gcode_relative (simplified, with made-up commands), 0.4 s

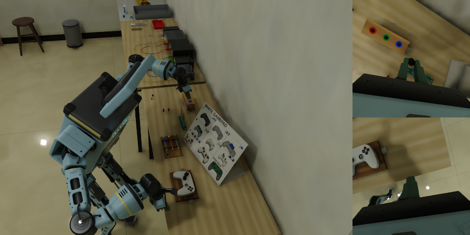R 512 -215 123, 31 17 -93, 49 -87 0, 0. L 301 637 156, 23 25 -94, 75 -66 1, 17. Base. Camera 834 -958 1364, -28 72 -64, 93 38 2

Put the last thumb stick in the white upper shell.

T2 G91 G1 X22.2 Y-91.1 Z0.1 A0.1 B-0.1 C-8.2 S9.7
